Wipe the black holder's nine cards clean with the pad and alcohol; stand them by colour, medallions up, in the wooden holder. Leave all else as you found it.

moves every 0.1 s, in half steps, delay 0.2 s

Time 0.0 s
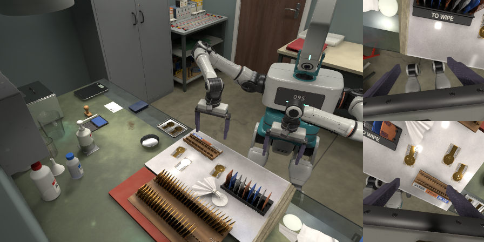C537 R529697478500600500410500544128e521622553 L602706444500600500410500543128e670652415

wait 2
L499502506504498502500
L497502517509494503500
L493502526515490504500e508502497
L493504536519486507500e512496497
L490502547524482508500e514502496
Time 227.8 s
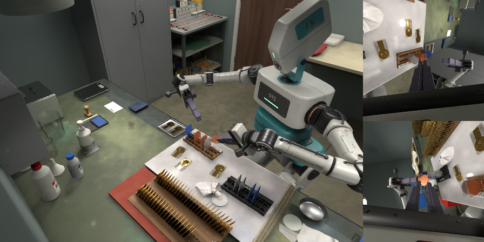C537 R515678486534523409522592532016e537685600 L533682454451552570445419522001e632654373

R511492488487506487500 L483478521547498520500
L488484515533500514500
L494492509517500508500
R503500501 L499498503507500503500
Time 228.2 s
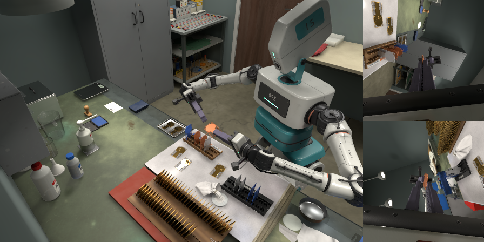C537 R520676482529505404539591516016e544693604 L529676459445514582459410488001e635670373

R503500501e499494503
Re499494503
hold
R499500498
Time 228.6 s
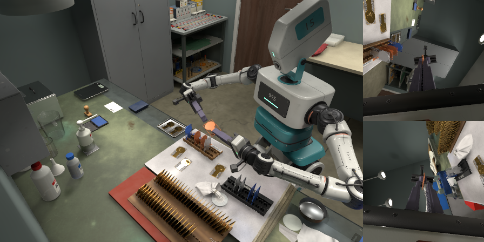C537 R520676482529505405539591516016e544692604 L529676460445509583461409483001e635675374

R504500488
R511500476
R516500463499500498500
R519500456
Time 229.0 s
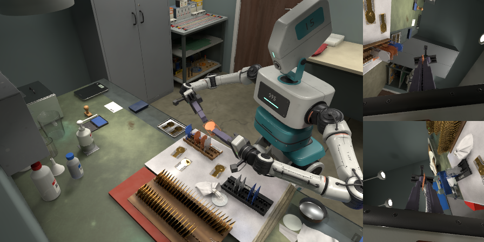C537 R520676480529505405539591516016e543692603 L529676460445509583461409484001e635675374

R517500460
R512500471
R507500486
hold
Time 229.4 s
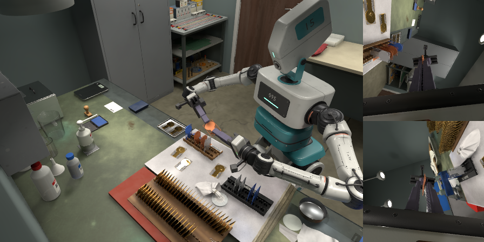C537 R524676471530504405539591516016e541694598 L529676460445509583461409484001e635675374

R500500500
R500500500500500500484
hold
hold
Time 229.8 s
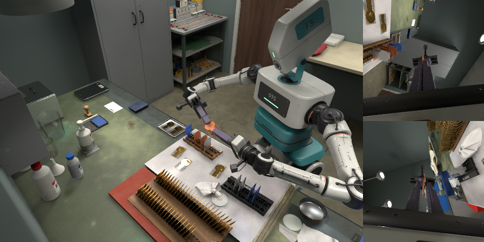C537 R525676470529504405539591516016e540694597 L529676460445509583461409484001e635675374

hold
hold
hold
L500500500500500500515
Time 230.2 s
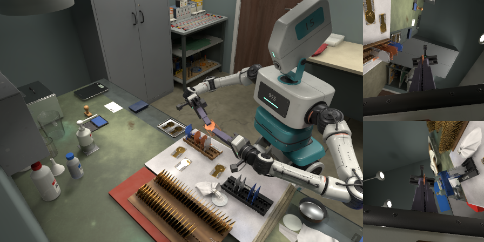C537 R525676470530504405539591516001e540694597 L529676460445509583461409484001e635675374

hold
hold
hold
hold
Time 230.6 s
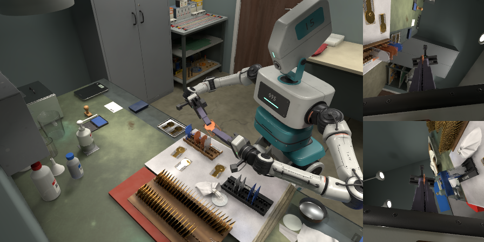C537 R525676470530504405539591516001e540694597 L529676460445509583461409484011e635675374

L500500500
L505500489e512508499
L512500468e528514498
L522504450493500497500e537506497
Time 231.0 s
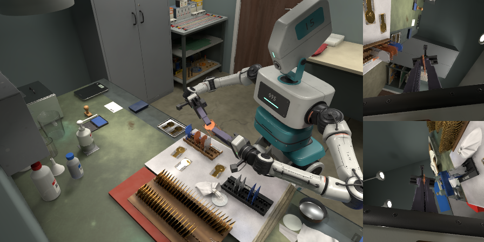C537 R525676470529504405539591516001e540694597 L529676460445509583461409484016e635675374

L527510436486500493500e540490495
R499502503506498506500 L528520445471502488500
R499508510514494514500 L524532465455502482500
R501516519524486525500 L519538478444500477500
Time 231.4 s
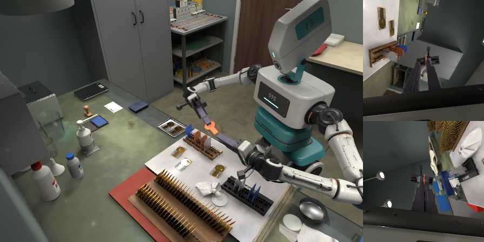C537 R525676470530505405539591517001e540694597 L534678448445517582458410491016e642675373

R500522526534480533500 L517540479440500475500
R498524530541478540500 L517538475438500476500
R496524534543478543500e466432477 L518536473438500476500
R493524536543478543500e469432475 L517530475445500479500
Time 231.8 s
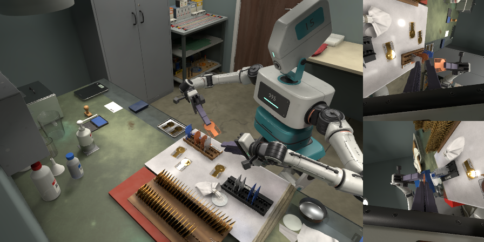C537 R525680475537531412516591539001e535687596 L538685443453558566443422527016e640665372

R491522537542478542500 L513522480458500484500
R493522536542478542500 L510514486475500491500
R494520538542478542500 L506506494489500495500
R489518538542478542500
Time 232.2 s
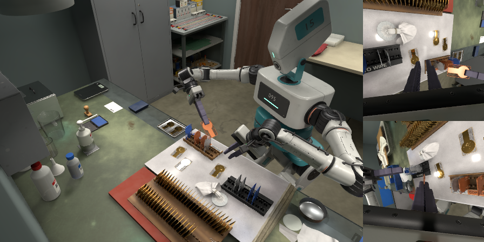C537 R523685483534568435480573566001e528672590 L542691438462583540434445552016e629658373

R488518539543478543500
R488516539543478543500
R488514539542476542500e493448464
R487510535536480536500e497446471
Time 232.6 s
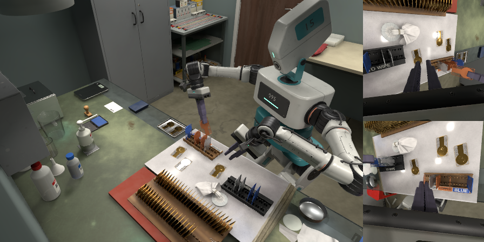C537 R521689492515593466449537578001e525661581 L542692437464585538433448553016e628657374

R489508527529486529500e502446482
R494504516519490518500e503460491
R497500507e501486494
hold
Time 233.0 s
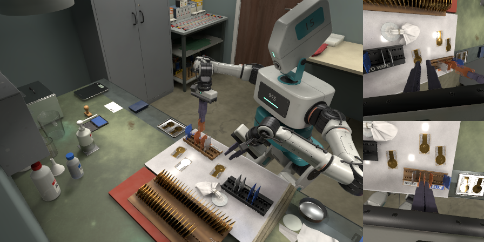C537 R518691498493599491433502575001e524650575 L542692437464585538433448553016e628656374

hold
hold
hold
R502520499 L506510491489500495500
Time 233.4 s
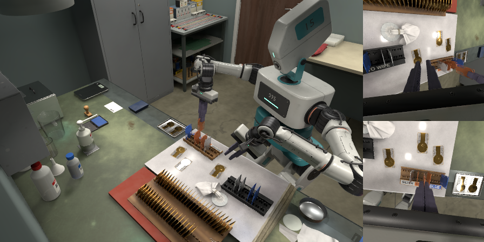C537 R518691499492599493433500574001e524648574 L542692437464585538433448553016e628656374

R502544499 L513522484477500491500
R500568500 L522534476465500487500
R499582498 L530542466457500483500
R502576499 L532544462453500480500e461472517
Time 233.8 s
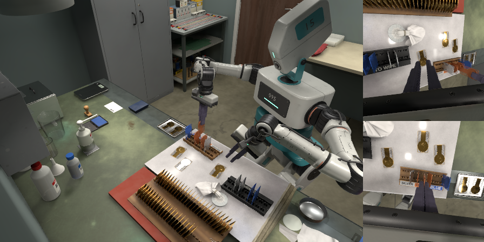C537 R518697498492599493433500574001e524651575 L544695435468590528431457558016e626655374

R502558499e500524507 L529540461453500480500
R500542500e501512509 L525530469461500485500
R500532500 L517522479472500490500
R500524500 L509512489
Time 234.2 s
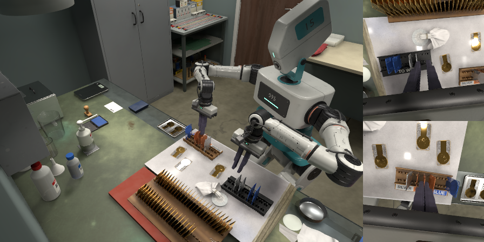C537 R518712498492599493433500574001e524658577 L551704427481598496427489568016e618650377

R500516500 L502502496496500498500
R500508500 L502500499
hold
R502500499
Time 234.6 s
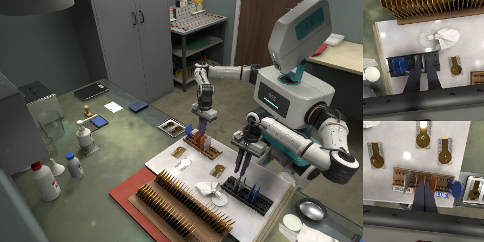C537 R518717498492599493433500574001e524660577 L553706424484598486427498568016e614649379

hold
hold
hold
R500500500500500500512
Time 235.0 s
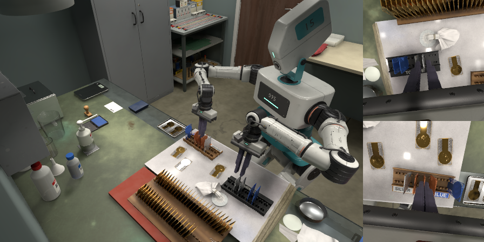C537 R518718498492599493433500574001e524660577 L553706425484598486427498568016e614649379

hold
hold
hold
hold
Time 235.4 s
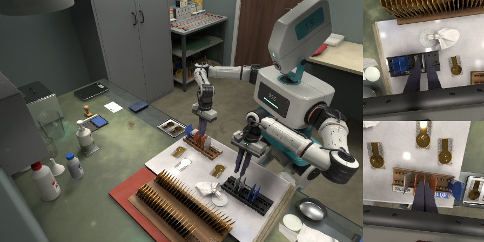C537 R518718498492599493433499574001e524660577 L553706425484598486427498568016e614649379

hold
R500488500 L502506499
R500468500 L503516498
R500444500 L503528498
